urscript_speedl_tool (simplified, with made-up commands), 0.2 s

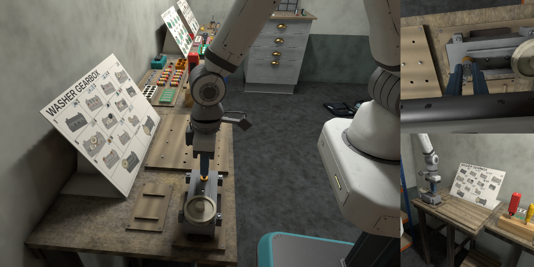R 16 425 465, 0 100 0, -9 0 -100, 14. Base. Camera 517, 1 57 82, 100 -1 0

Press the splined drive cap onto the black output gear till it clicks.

speedl(in_tool([-0.001, 0.000, 0.015, 0.00, 0.00, 0.00]), a=5)
rq_move(237)
set_base([0.000, 0.000, 0.00])
